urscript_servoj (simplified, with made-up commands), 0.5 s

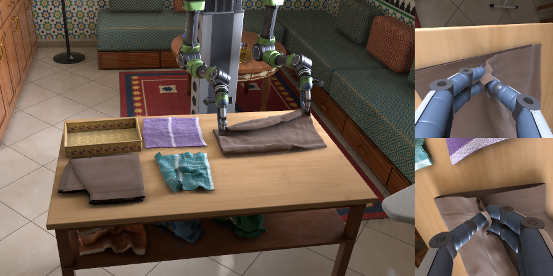R joints -3 -13 116 -33 -39 -142, 539 -255 56, 49 -12 -87, -81 32 -50, 0, tips 0 -5 146, 12 11 147, -12 11 147. L joints 3 -13 120 29 -44 145, 532 186 76, 47 -10 -88, 81 -35 47, 0, tips 0 7 147, 12 -6 148, -12 -7 147. Torso joints 581. Base. Camera 2071 -1035 1036, -78 36 -52, 39 92 5
right: servoj([-0.0496, -0.2319, 2.0264, -0.5700, -0.6804, -2.4804])
right: rq_move(255)
right: set_thumb([0.000, -0.005, 0.146])
right: set_index([0.012, 0.011, 0.147])
right: set_middle([-0.012, 0.011, 0.147])
left: servoj([0.0441, -0.2335, 2.0975, 0.5127, -0.7617, 2.5261])
left: rq_move(255)
left: set_thumb([0.000, 0.007, 0.147])
left: set_index([0.012, -0.006, 0.148])
left: set_middle([-0.012, -0.007, 0.147])
set_torso([0.581])
set_base([0.000, 0.000, 0.0000])

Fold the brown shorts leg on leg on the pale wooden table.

right: servoj([-0.0595, -0.3016, 2.0319, -0.6439, -0.5904, -2.4011])
right: set_thumb([0.000, 0.004, 0.142])
right: set_index([0.012, 0.004, 0.145])
right: set_middle([-0.012, 0.003, 0.145])
left: servoj([0.0769, -0.3382, 2.1041, 0.6345, -0.6636, 2.3942])
left: set_thumb([0.000, -0.003, 0.142])
left: set_index([0.012, 0.002, 0.144])
left: set_middle([-0.012, 0.000, 0.144])
set_base([0.000, 0.000, 0.0006])
